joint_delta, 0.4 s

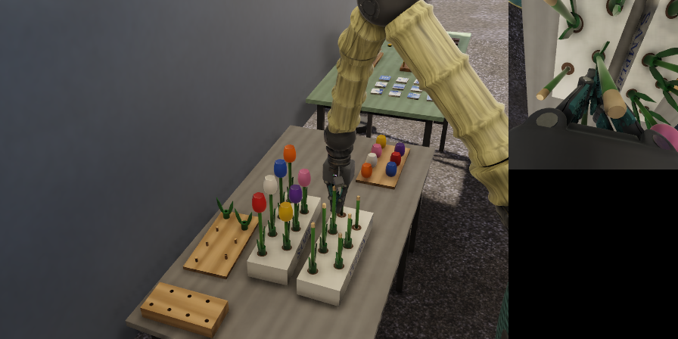R joints 147 20 -51 124 35 -25 31, 388 -652 140, 0 0 -100, 90 -45 0, 3. Torso joints 617. Base. Camera 619 574 1043, 1 -85 -53, -100 3 -5

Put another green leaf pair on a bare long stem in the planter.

R499502502500501503499497 B500500500
